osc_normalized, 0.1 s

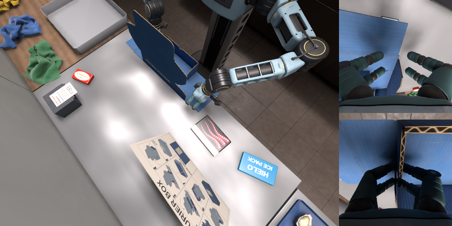R 456 -97 850, 19 0 -98, -2 100 0, 0, tips 18 -2 128, 19 13 120, -19 7 121, -19 -7 120. L 513 279 860, 21 -27 -94, 96 22 15, 41, tips 19 28 113, 19 -29 113, -19 -29 113, -19 28 112. Base. Camera 790 436 1577, -19 -24 -95, -74 67 -2

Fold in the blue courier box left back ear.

[0.000, 0.000, 0.000, 0.000, 0.000, 0.000, 1.00, 0.000, 0.000, 0.000, 0.000, 0.000, 0.000, 0.000, 0.000, 0.000, 0.000, 0.000, 0.000, -0.005, -0.103, 0.000, -0.078, -0.008, 0.049, 0.27, 0.000, 0.000, 0.000, 0.000, 0.000, 0.000, 0.000, 0.000, 0.000, 0.000, 0.000, 0.000, 0.000, 0.000, 0.000]
